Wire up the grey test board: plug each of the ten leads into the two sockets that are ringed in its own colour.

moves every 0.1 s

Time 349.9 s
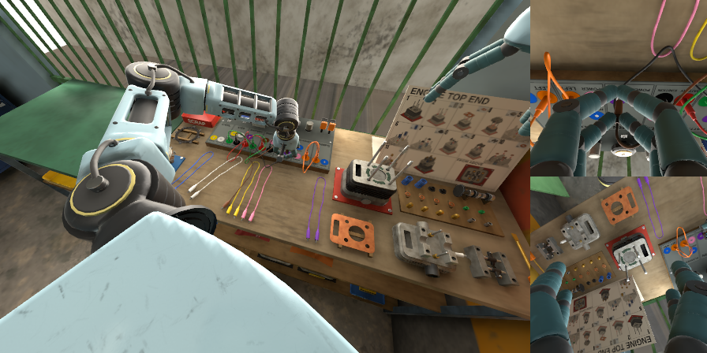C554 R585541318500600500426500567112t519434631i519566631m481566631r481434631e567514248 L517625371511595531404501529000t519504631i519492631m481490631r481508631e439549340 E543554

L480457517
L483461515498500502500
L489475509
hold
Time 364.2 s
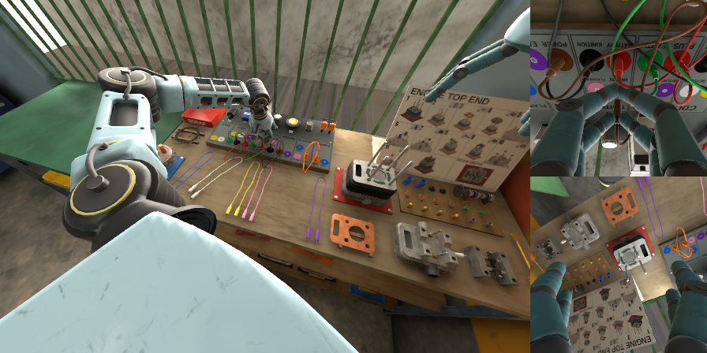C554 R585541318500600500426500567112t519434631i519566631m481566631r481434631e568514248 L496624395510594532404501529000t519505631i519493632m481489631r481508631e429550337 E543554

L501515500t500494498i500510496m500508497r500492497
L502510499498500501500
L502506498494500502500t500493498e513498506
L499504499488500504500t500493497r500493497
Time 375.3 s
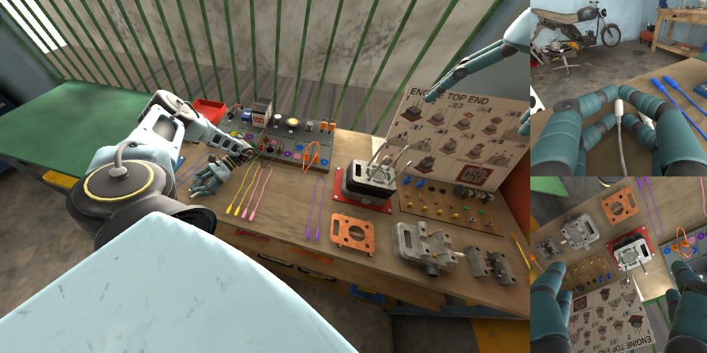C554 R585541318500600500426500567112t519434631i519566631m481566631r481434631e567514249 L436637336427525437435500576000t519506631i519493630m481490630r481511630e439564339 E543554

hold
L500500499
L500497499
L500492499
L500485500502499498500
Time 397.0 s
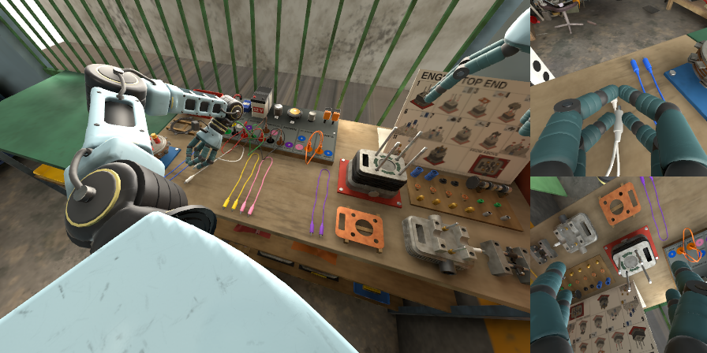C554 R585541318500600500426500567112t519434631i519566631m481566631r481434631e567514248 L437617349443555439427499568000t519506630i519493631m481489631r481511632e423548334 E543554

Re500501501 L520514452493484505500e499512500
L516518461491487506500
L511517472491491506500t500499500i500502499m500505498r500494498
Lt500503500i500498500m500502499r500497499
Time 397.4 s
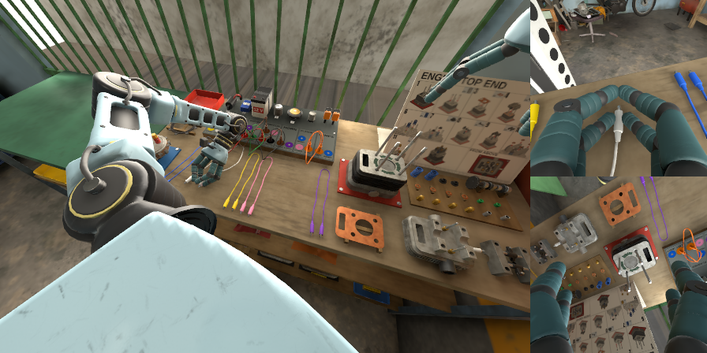C554 R586541318500600500426500567112t519434631i519566631m481566631r481434631e568514249 L443623335450546427417500556000t519506631i519493631m481489631r481511632e424552334 E543554

Lt500507500i500494500m500498499r500502499
Lt500508500i500493500m500497499r500503499
Lm500497499r500503499
Lm500498500
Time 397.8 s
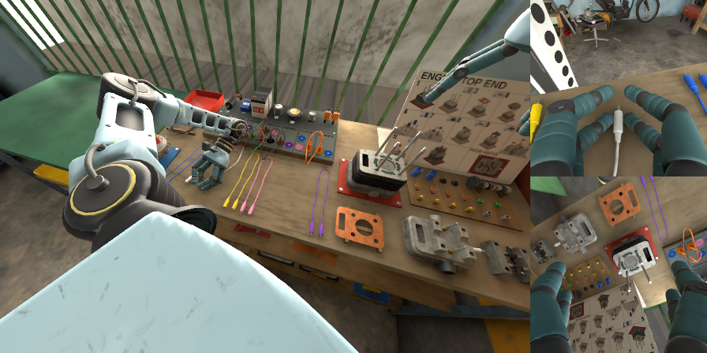C554 R585541318500600500426500567112t519434631i519566631m481566631r481434631e568514248 L444624333451544425416500555011t519514631i519487631m481486631r481514631e425552335 E543554

L501498500r500501500
L503495503498500501500
L507493508497501502500
L510493513495503503500
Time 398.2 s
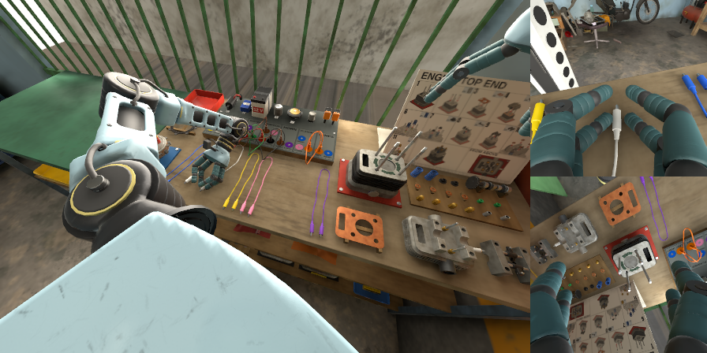C554 R585541318500600500426500567112t519434631i519566631m481566631r481434631e568514248 L445623335450542424416500555013t519515631i519486631m481485631r481515631e427552336 E543554

L511495514495503503500e529499512
Le524498510
hold
hold
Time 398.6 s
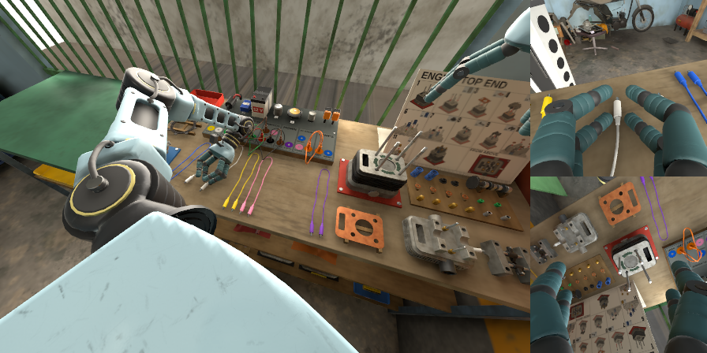C554 R585541318500600500426500567112t519434631i519566631m481566631r481434631e567514248 L447621338447537424418500557013t519515631i519486631m481485631r481515631e434552339 E543554

hold
hold
L501501498499506502500
L501503497496511503500t500497499i500505498m500505498r500495498
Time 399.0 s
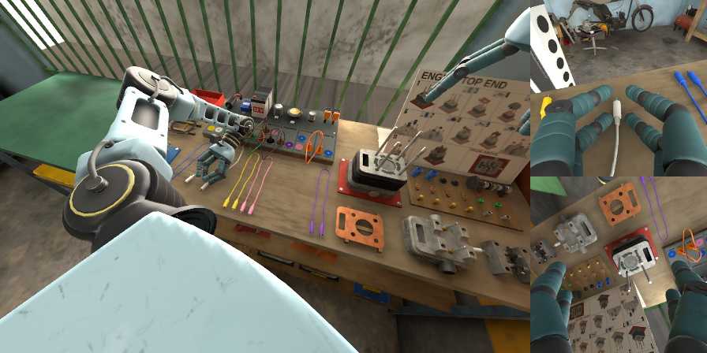C554 R585541318500600500426500567112t519434631i519566631m481566631r481434631e567514249 L447621338446537424419500558013t519515631i519486631m481485631r481515631e435552339 E543554

L501506496494511505500t500498500i500501500m500502500r500498500e525505507
L500507496493507506500t500498499i500503499m500504499r500496499e526505506
L500505497t500496499i500507498m500507498r500492498e521503505
Lt500499500i500501500m500501500r500499500e510503502
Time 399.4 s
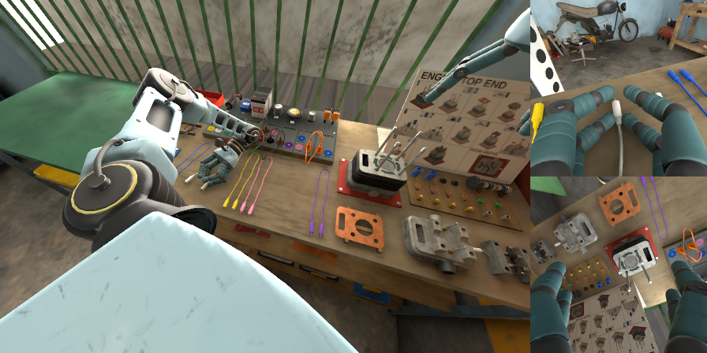C554 R585541318500600500426500567112t519434631i519566631m481566631r481434631e567514248 L447624338437528428425500566006t519512630i519490629m481490630r481510630e442553341 E543554

L500500499t500498500i500504499m500504499r500496499
Lt500498501i500500502m500496501r500503501
Li500501502
Lt500497501i500501502m500497501
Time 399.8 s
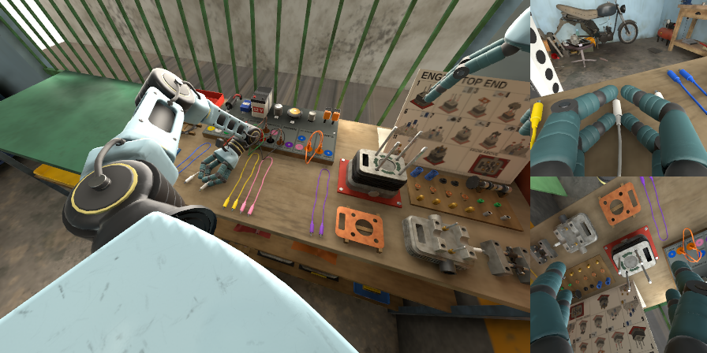C554 R585541318500600500426500567112t519434631i519566631m481566631r481434631e567514249 L447624338437528428425500566002t519509631i519492630m481488630r481511630e443553341 E543554

Lt500496501i500503501m500498501
Lt500496500i500504500
Lt500498499i500504498m500503499r500497499
Lt500495497i500510496m500510497r500491497
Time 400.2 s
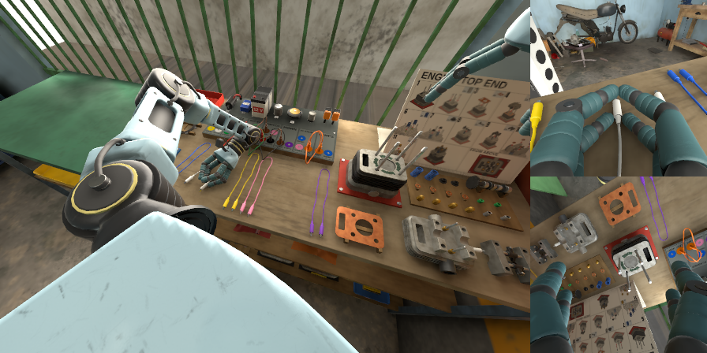C554 R585541318500600500426500567112t519434631i519566631m481566631r481434631e567514249 L447624338437528428425500566000t519507631i519493632m481487631r481512630e442553341 E543554

L500501498t500497498i500506497m500506498r500494498
L500502498t500497499r500496499
Li500505498m500503499
hold
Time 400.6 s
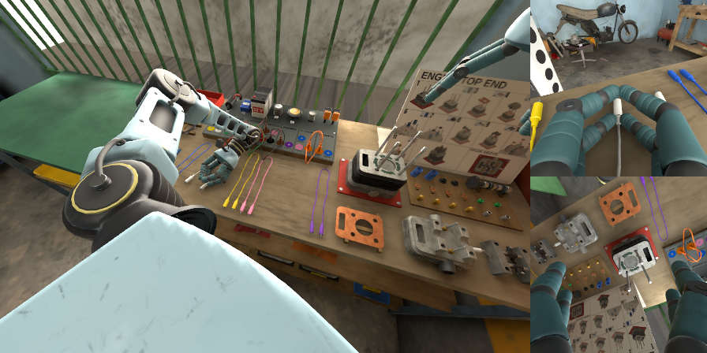C554 R585541318500600500426500567112t519434631i519566631m481566631r481434631e567514249 L447624338437527428425500566000t519507631i519494631m481490630r481509630e443554341 E543554

Lt500497499
Li500505498
hold
Lt500498499i500504498
hold
L499500499
L499497499
L499495499
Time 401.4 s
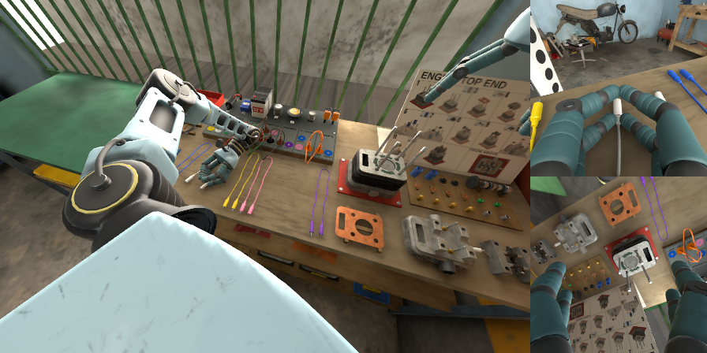C554 R585541318500600500426500567112t519434631i519566631m481566631r481434631e567514249 L447624338437528428425500566000t519507631i519494631m481490630r481509630e442553341 E543554

L500490499501500499500e498491500
L501485500502499498500r500497499e496486500
L501484501503499498500e496486500
hold
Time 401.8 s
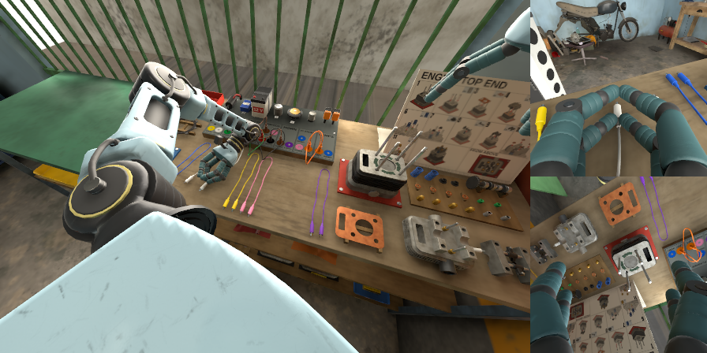C554 R585541318500600500426500567112t519434631i519566631m481566631r481434631e567514248 L447621338437530428425500566000t519507631i519494631m481491630r481508630e441550341 E543554

hold
L500498499m500501500
hold
hold
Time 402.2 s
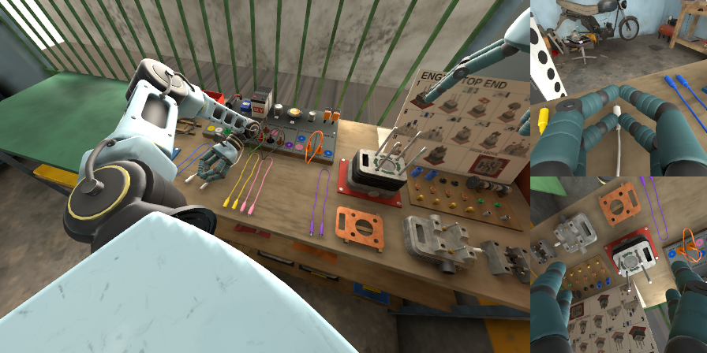C554 R585541318500600500426500567112t519434631i519566631m481566631r481434631e567514248 L447619339438531428424500565000t519507631i519494631m481492629r481507629e440549341 E543554

L501502498502500498500t500498499
L501505498504500496500t500501499i500500499m500499500r500501500
Lt500506500i500494500m500496501r500505501
Lt500509500i500490500m500494501r500507501
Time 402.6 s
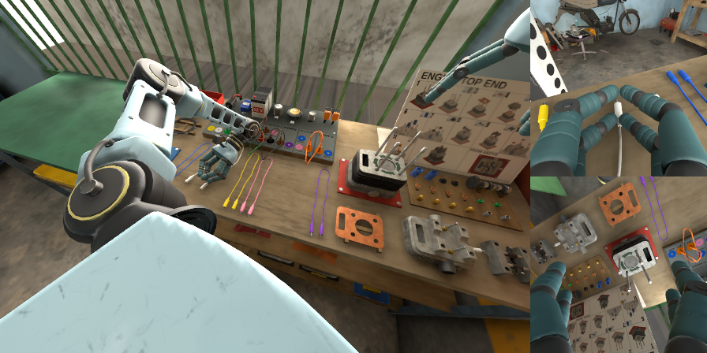C554 R585541318500600500426500567112t519434631i519566631m481566631r481434631e568514248 L447621338439535429424500565003t519511631i519491631m481490630r481510630e439549340 E543554

Lm500494501r500506501
Lr500504501
Lt500501500i500498500
hold
Lt500499500
Li500501500
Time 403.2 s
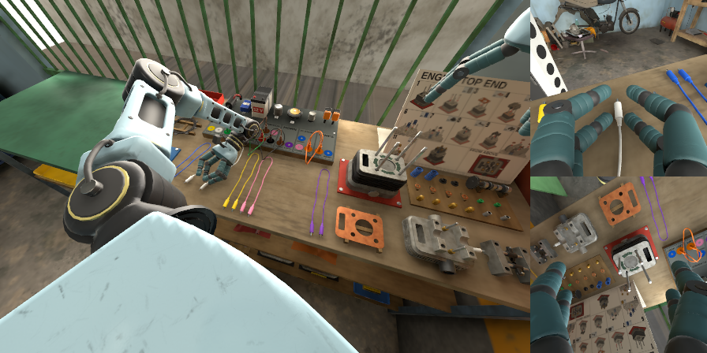C554 R585541318500600500426500567112t519434631i519566631m481566631r481434631e568514248 L447621338439535429424500565015t519516631i519484631m481485631r481514631e439549340 E543554

L499501499499499501500i500502500m500502500r500498500e501506500
L499505499497498503500t500496499i500507498m500507498r500492498e505511500
L498508499496497504500t500499500i500502500m500502500r500498500
L499509498495498504500t500496499i500506498m500506498r500494498
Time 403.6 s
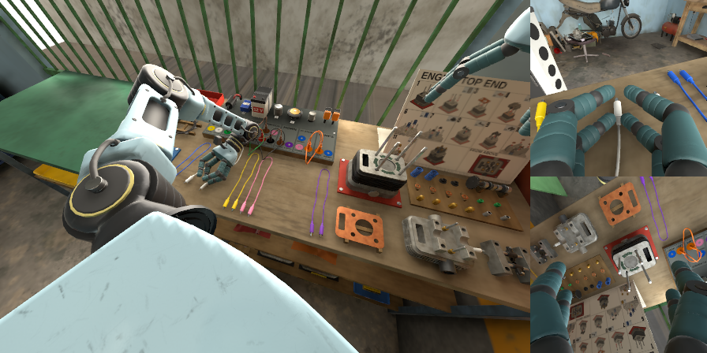C554 R585541318500600500426500567112t519434631i519566631m481566631r481434631e567514248 L447622339440531427423500564009t519513630i519488630m481489630r481510630e440551341 E543554

L499507497496499503500t500500501i500500501m500501500r500501500
Lt500497499i500505498m500505498r500496498
Lt500501501i500497502m500496502r500504502
Li500497501m500495502r500504502
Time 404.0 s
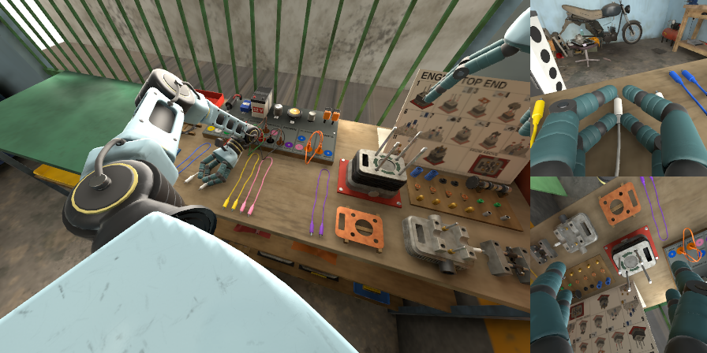C554 R585541318500600500426500567112t519434631i519566631m481566631r481434631e567514248 L447624338439527425423500563005t519512630i519491630m481490630r481510630e442554341 E543554

Lt500497501i500502501m500497501r500503501
hold
Lt500495500i500504500
Lt500495500i500504500
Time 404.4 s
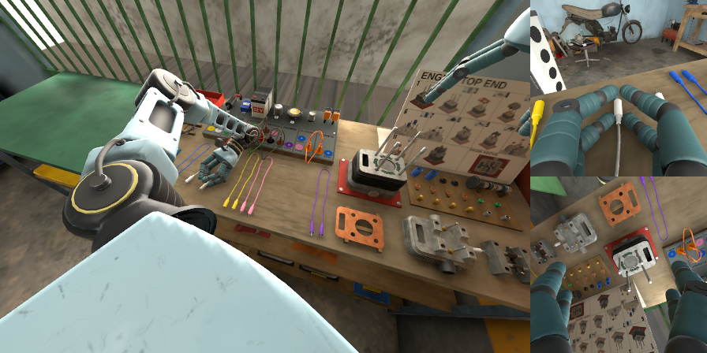C554 R585541318500600500426500567112t519434631i519566631m481566631r481434631e568514248 L447624338439528425423500563001t519509631i519492631m481488631r481512631e442554341 E543554

Lt500499500i500501500m500501500r500498500
Lt500496498i500506498m500507498r500493498
Lt500493496i500511495m500512495r500487495
Lt500491496i500513494m500513495r500487495
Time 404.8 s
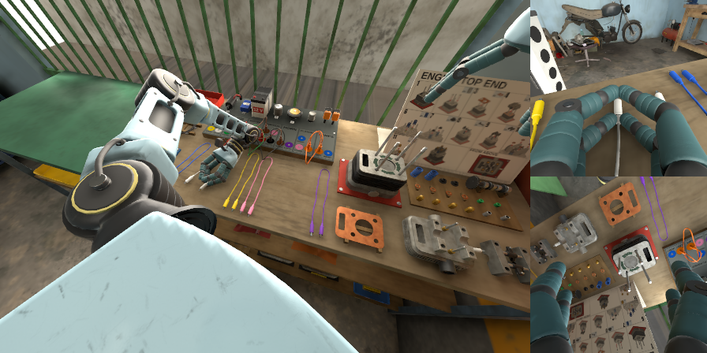C554 R585541318500600500426500567112t519434631i519566631m481566631r481434631e568514248 L447624338439528425423500563000t519506631i519494631m481491630r481509630e442554341 E543554

Lt500498499i500504498m500503499r500497499
Lt500495498i500508496m500507497r500493497
Lt500492496i500512494m500511495r500489495
hold
L500500499
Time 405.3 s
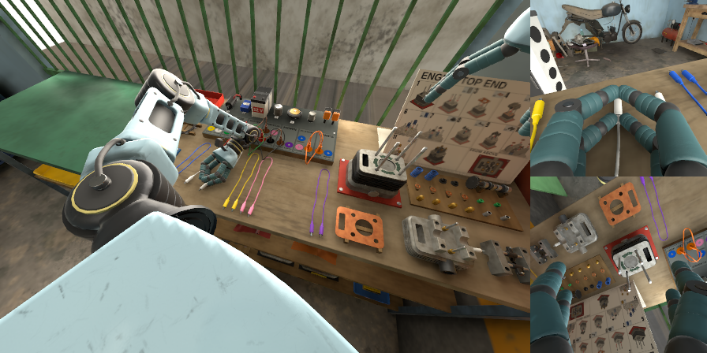C554 R585541318500600500426500567112t519434631i519566631m481566631r481434631e568514248 L447624338439528425423500563000t519505630i519494630m481491630r481509630e442554341 E543554

Lt500493497
L500501499
hold
hold
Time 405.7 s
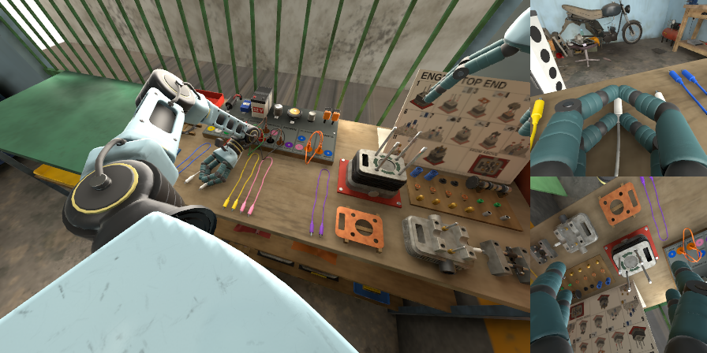C554 R585541318500600500426500567112t519434631i519566631m481566631r481434631e567514249 L447624338439528425423500563000t519506630i519494630m481491630r481509630e442554341 E543554

Li500511495m500510496r500490496
L500498499t500494497i500510495m500509496r500491496
L500496499t500495498i500509496m500508497r500492497
L500493499i500508496m500507497r500493497e500494500
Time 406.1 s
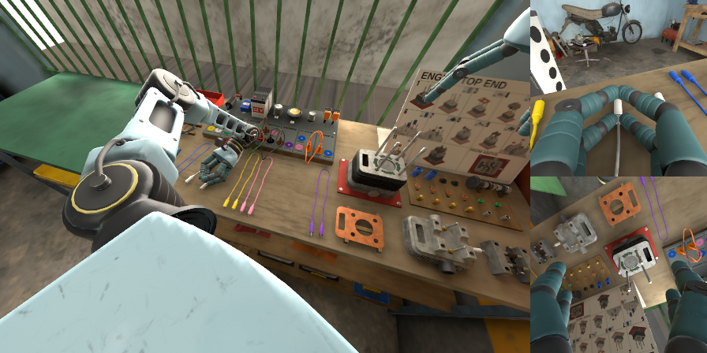C554 R585541318500600500426500567112t519434631i519566631m481566631r481434631e567514248 L447624338439528426423500563000t519506630i519494630m481491630r481509630e442554341 E543554

L500487500502500499500i500507496e498489501
L500483501503499498500t500496498i500507497r500494497e494485500
L500486501m500506497
L500492500m500506498
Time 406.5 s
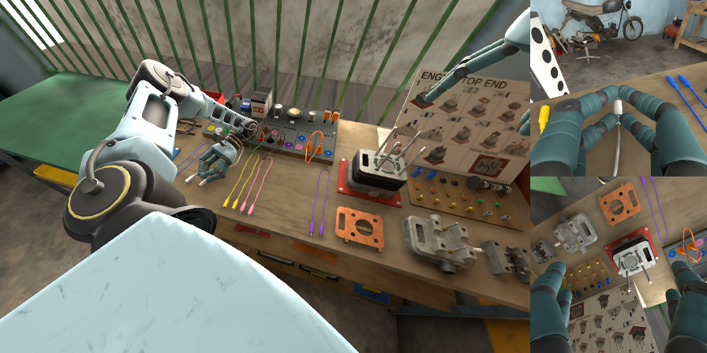C554 R585541318500600500426500567112t519434631i519566631m481566631r481434631e567514249 L447619339440531426422500563000t519506630i519494630m481491630r481509630e440549341 E543554

Lr500494498
Li500507497
hold
L500499498
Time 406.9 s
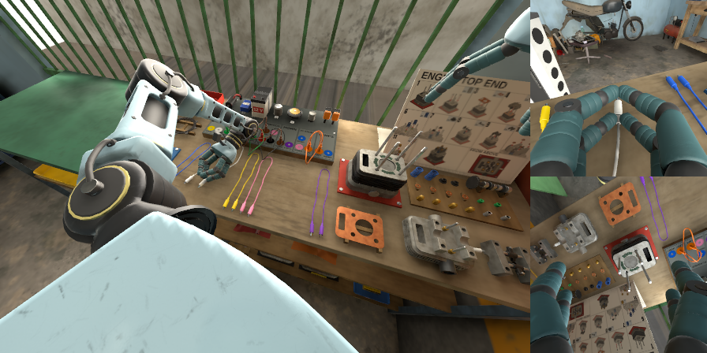C554 R585541318500600500426500567112t519434631i519566631m481566631r481434631e567514248 L447619339440531426422500563000t519506630i519494630m481491630r481509630e440549341 E543554

L499490505505499497500
L499484510508498494500t500496499
L499485509
L500492504504499497500
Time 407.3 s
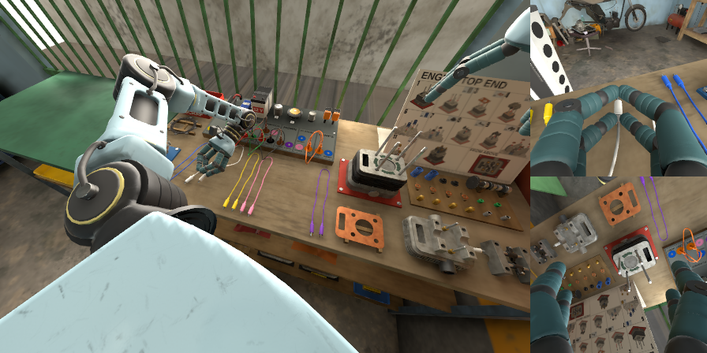C554 R585541318500600500426500567112t519434631i519566631m481566631r481434631e568514249 L447615342444539427421500561000t519506631i519494630m481491630r481509630e436546339 E543554

hold
hold
hold
hold
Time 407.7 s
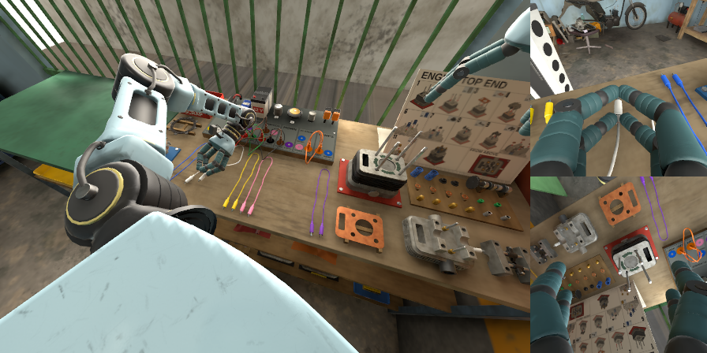C554 R585541318500600500426500567112t519434631i519566631m481566631r481434631e567514248 L447615342444539427421500561000t519506631i519494630m481491630r481509630e435546339 E543554

L498487513510497492500
L496474529520494485500
L496466541529492479500
L495466543531491479500
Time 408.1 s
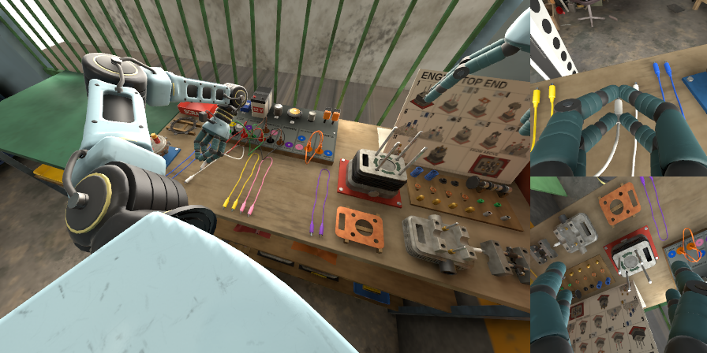C554 R585541318500600500426500567112t519434631i519566631m481566631r481434631e567514248 L446608352457563436417500556000t519506631i519494630m481491630r481509630e425544335 E543554

L496469544532491480500
L497473545533491481500
L498478545534491482500
L498482545534491482500
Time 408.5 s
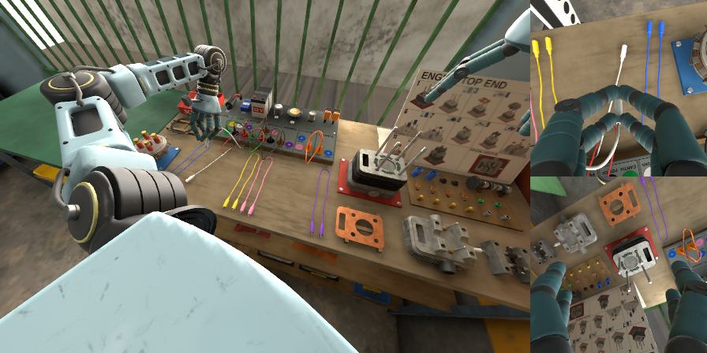C554 R586541318500600500426500567112t519434631i519566631m481566631r481434631e568514249 L446600368480590462411500546000t519506631i519494630m481491630r481509630e413547327 E543554

L498487545535491483500
L498491546536491484500e481518482
L499495546536490486500e483515482
L499498546536490487500e485516482
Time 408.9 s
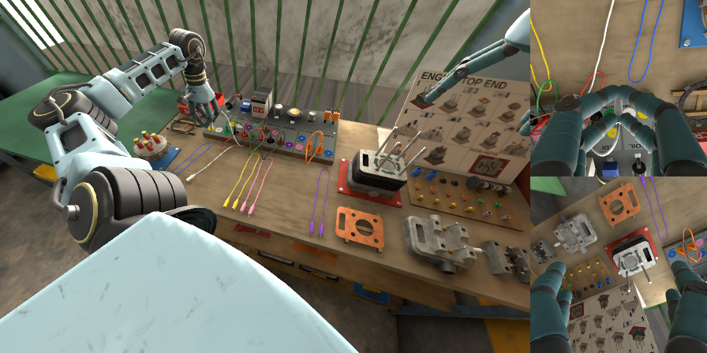C554 R586541318500600500426500567112t519434631i519566631m481566631r481434631e568514249 L446598385500600499407501536000t519506631i519494630m481491630r481509630e407553321 E543554

L500500541532492489500
L500501534527494491500
L501501521518496494500
hold
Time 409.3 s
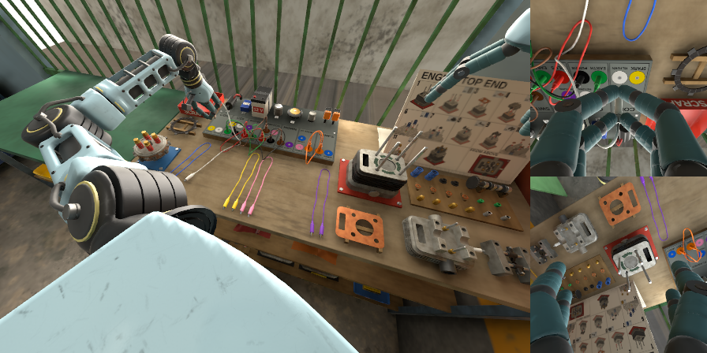C554 R586541318500600500426500567112t519434631i519566631m481566631r481434631e568514249 L446598396509596528404501530000t519506631i519494630m481491630r481509630e403558316 E543554

L501499502
hold
hold
hold
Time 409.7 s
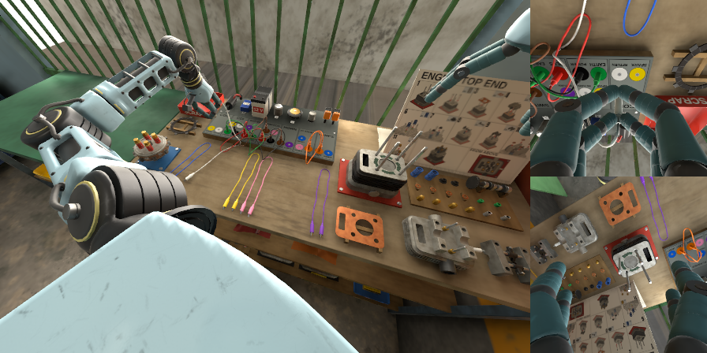C554 R586541318500600500426500567112t519434631i519566631m481566631r481434631e568514249 L446598397509595529404501529000t519506631i519494630m481491630r481509630e403558315 E543554

L500519497
L500537497501500501500
L500543498
L501534500501500501500
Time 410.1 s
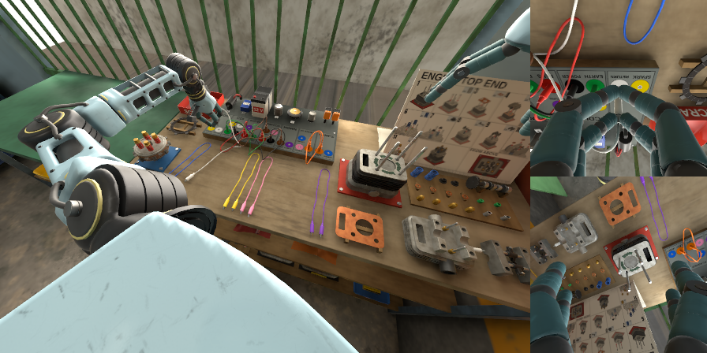C554 R586541318500600500426500567112t519434631i519566631m481566631r481434631e568514249 L447609397509595530404499529000t519506631i519494630m481491630r481509630e402559314 E543554

L501522501501500501500
L501515500500500501500
L501509498497500502500
L501505497493500503500
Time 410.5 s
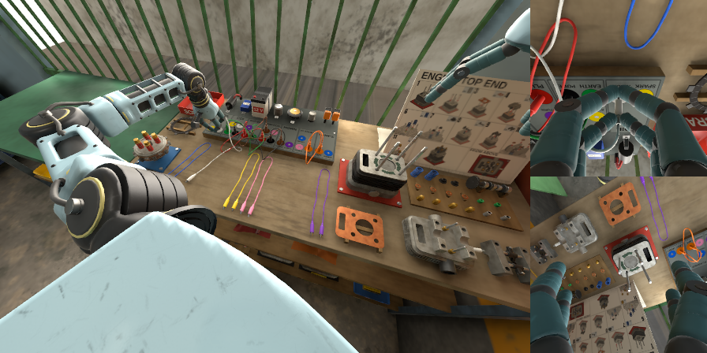C554 R586541318500600500426500567112t519434631i519566631m481566631r481434631e568514249 L447614397507596529404498529000t519506631i519494630m481491630r481509630e403558316 E543554

L499503498488500504500
L497501501484500505500
L498499503481500506500
L500498503481499506500
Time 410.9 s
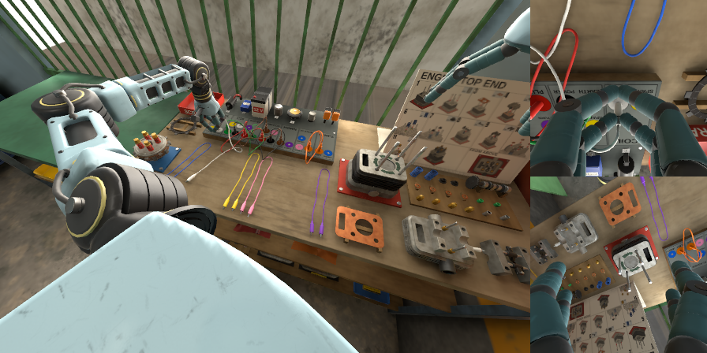C554 R586541318500600500426500567112t519434631i519566631m481566631r481434631e567514249 L446615398502599511404498530000t519506631i519494630m481491630r481509630e408552323 E543554

L502499502486499504500
hold
L500500499497500501500t500497499i500504499m500503499r500497499
Lt500496498i500507497m500506498r500494498
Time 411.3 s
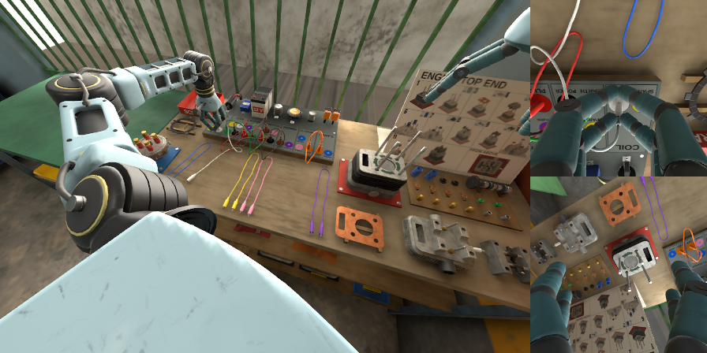C554 R585541318500600500426500567112t519434631i519566631m481566631r481434631e567514249 L446614398499600502404498529000t519506631i519493631m481491630r481509630e414548328 E543554

Li500507497
L500501498
L500501498499500501500t500495498i500508496m500507497r500493497
L500502499494500502500t500494498i500509496m500508497r500492497
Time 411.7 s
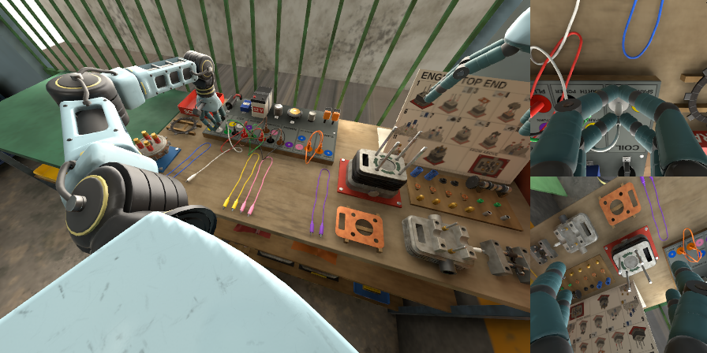C554 R585541318500600500426500567112t519434631i519566631m481566631r481434631e567514249 L447614398499600502404498529000t519506631i519494631m481491630r481509630e414548328 E543554

L499503500489500504500e523494517
L499505500486500505500i500509496
L500508500487500504500t500494497m500508497
L500509500491500503500
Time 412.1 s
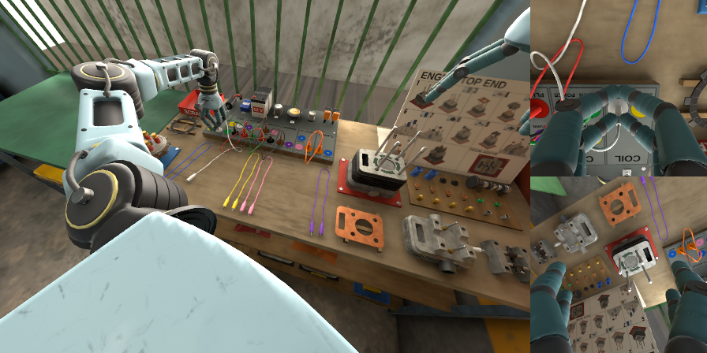C554 R585541318500600500426500567112t519434631i519566631m481566631r481434631e567514249 L446615398495599490404498529000t519505631i519494631m481491630r481509630e422546334 E543554

L499509499m500508497
Lt500496498i500508497m500506498r500493498
L499509499498500500500
Lr500493498
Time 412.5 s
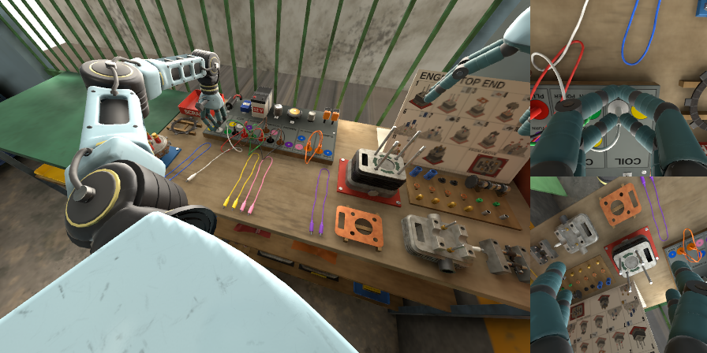C554 R585541319500600500426500567112t519434631i519566631m481566631r481434631e567515250 L446615399494599487404498529000t519506631i519494631m481492629r481509630e425546336 E543554

Lt500495498
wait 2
L500500499
L500493499
L500492499
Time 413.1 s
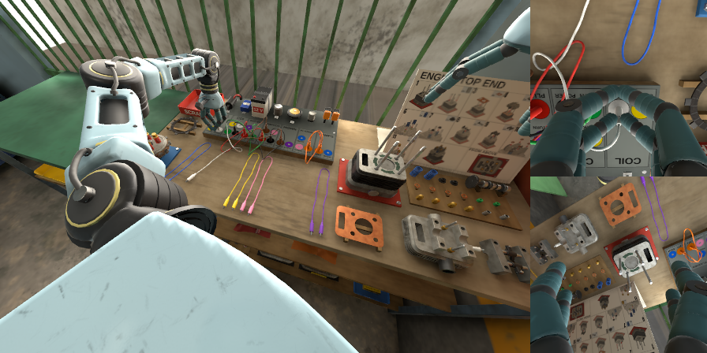C554 R586541318500600500426500567112t519434631i519566631m481566631r481434631e567515250 L446614399494599486404498529000t519506631i519494631m481491630r481509630e425546335 E543554

Li500509496m500508498r500492497
L501495497t500494497m500509496r500491496
Lm500509496
hold
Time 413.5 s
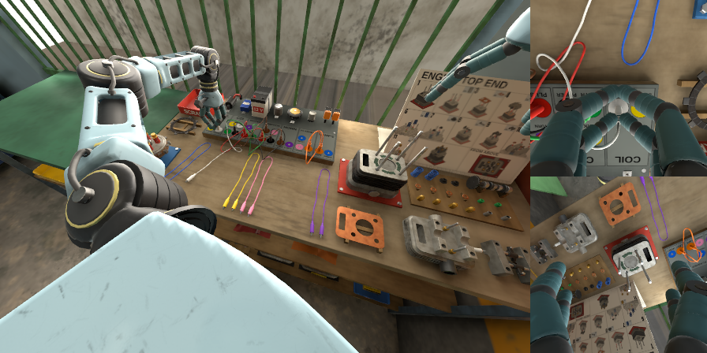C554 R586541318500600500426500567112t519434631i519566631m481566631r481434631e567514249 L447613398494599485404498529000t519506631i519494631m481492630r481509631e424545334 E543554

Li500510496
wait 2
Lt500496498i500507496m500505497r500494497
Lt500502500i500500499m500500499r500499500
Lt500507501i500494500m500496501r500504501
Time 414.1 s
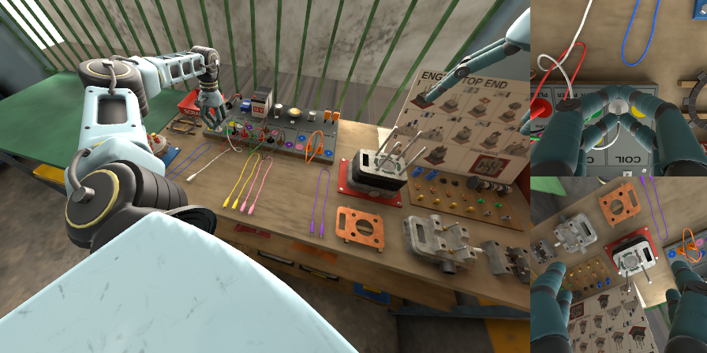C554 R586541318500600500426500567112t519434631i519566631m481566631r481434631e567514249 L447613398494599485404498529000t519506631i519494631m481492630r481509630e425545334 E543554

Li500493500m500495501r500505500
Lt500505500m500495501r500505500
L500498498m500497501r500502500
hold
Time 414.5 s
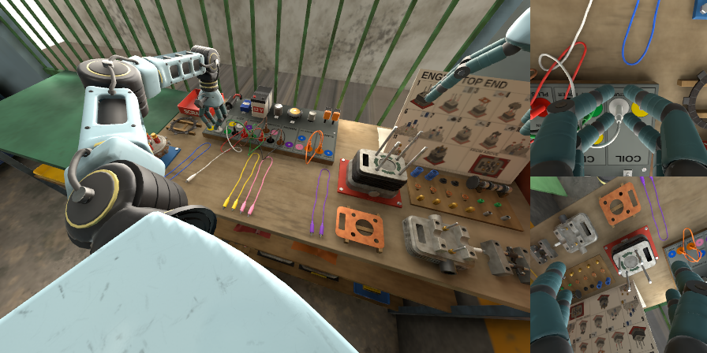C554 R586541318500600500426500567112t519434631i519566631m481566631r481434631e567514249 L447613398494599485404498529009t519513631i519488631m481487631r481513631e424545334 E543554

hold
L500498498
L500496498
L500490499
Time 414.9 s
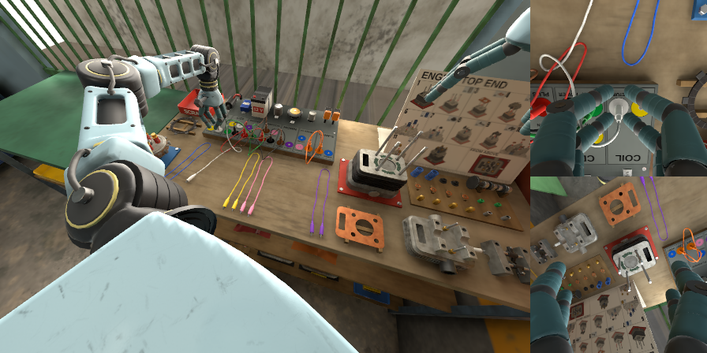C554 R586541318500600500426500567112t519434631i519566631m481566631r481434631e567514249 L447613398494599485404498529010t519514631i519487631m481486631r481513631e424545334 E543554

L500483499
L500484498
hold
L500496498
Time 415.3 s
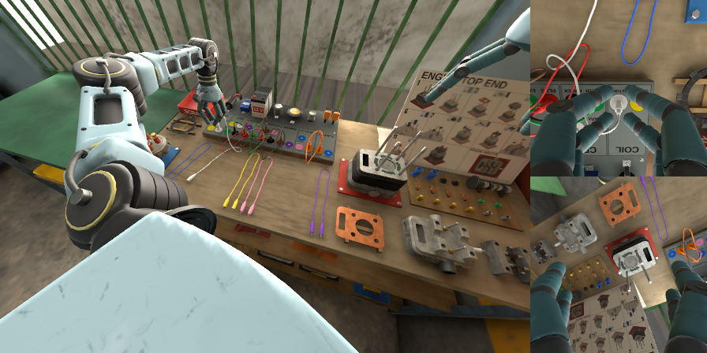C554 R586541318500600500426500567112t519434631i519566631m481566631r481434631e567514249 L447608398494599485404499529010t519514631i519487631m481486631r481513631e424544334 E543554

hold
hold
hold
R500499497e500498500 L500497498
R500493497e500492500 L500491498e502494501
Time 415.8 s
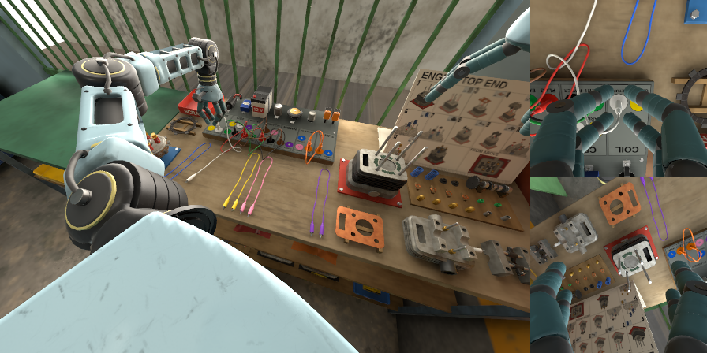C554 R586541318500600500426500567112t519434631i519566631m481566631r481434631e567514249 L447608398494599485404498529010t519514631i519487631m481486631r481513631e424544334 E543554

R500484497e500484500 L500483498e502485501
R499476497e498479502 L500475498e502478501
R499471497e497477504 L500470498e502473501
R499473497e499474502 L500471498e503472501
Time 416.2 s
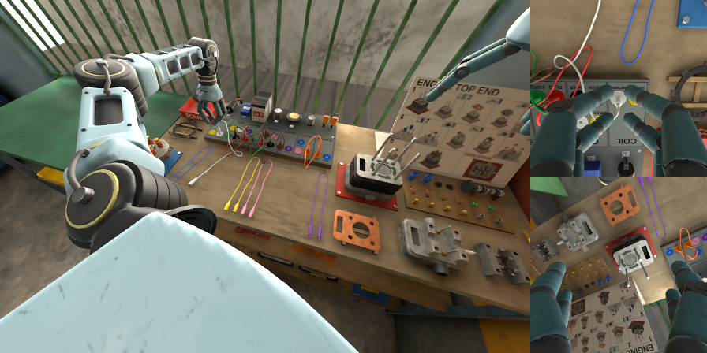C554 R586541318500600500426500567112t519434631i519566631m481566631r481434631e567513248 L447608398494599485404498529010t519514631i519487631m481486631r481513631e424544334 E543554

R500479497e500478501 L500477498e503477502
R500488497
hold
hold
